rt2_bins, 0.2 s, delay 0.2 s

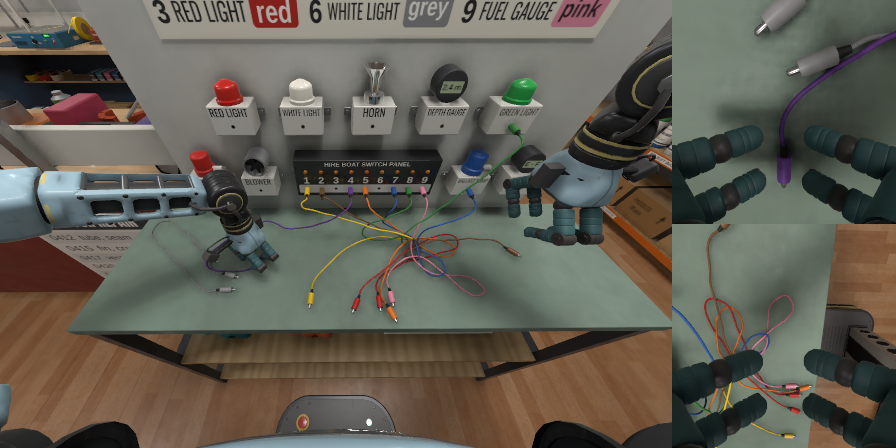R 376 -319 219, -1 0 -100, -100 -4 1, 25, tips 19 -21 109, 19 21 109, -19 21 109, -19 -20 109. L 445 204 14, -1 0 -100, 59 81 0, 25, tips 19 20 109, 19 -21 109, -19 -21 109, -19 21 109. Base. Head 0 48. Camera 133 -1 503, 67 0 -75, 0 -100 0

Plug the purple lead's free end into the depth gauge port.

0 128 128 128 128 128 128 197 128 128 128 128 128 128 128 128 128 128 128 128 128 128 128 128 127 128 197 128 128 128 128 128 128 128 128 128 128 128 128 128 128 128 128 128
